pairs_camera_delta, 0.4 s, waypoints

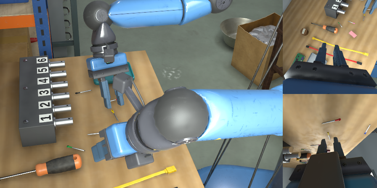R -71 20 1052, 16 96 22, 92 -22 33, 24. L -63 104 730, -53 33 78, 81 -9 58, 24. Camera 710, 4 -78 -62

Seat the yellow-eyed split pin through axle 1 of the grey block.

R: position x=-3 y=+14 z=+11 grip=-10 | L: position x=+0 y=+0 z=+1 rotation rx=-0.7 ry=+0.5 rz=+0.3
